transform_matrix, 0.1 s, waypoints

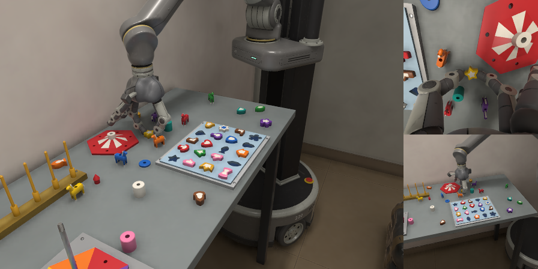R 653 219 826, 0 0 -100, 57 -82 0, 26, tips 0 -26 176, 30 125 157, 0 23 179, -30 124 157. Base. Camera 910 1042 1278, -41 -77 -49, -88 48 -2
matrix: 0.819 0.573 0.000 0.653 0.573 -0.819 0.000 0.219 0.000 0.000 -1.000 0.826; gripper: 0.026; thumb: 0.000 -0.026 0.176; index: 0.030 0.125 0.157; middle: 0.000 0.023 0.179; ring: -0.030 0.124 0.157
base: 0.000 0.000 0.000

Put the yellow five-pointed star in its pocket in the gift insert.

matrix: 0.814 0.581 0.004 0.653 0.581 -0.814 0.003 0.220 0.005 0.000 -1.000 0.833; gripper: 0.011; thumb: 0.000 -0.023 0.175; index: 0.030 0.119 0.162; middle: 0.000 0.017 0.176; ring: -0.030 0.120 0.161
base: 0.000 0.000 -0.001
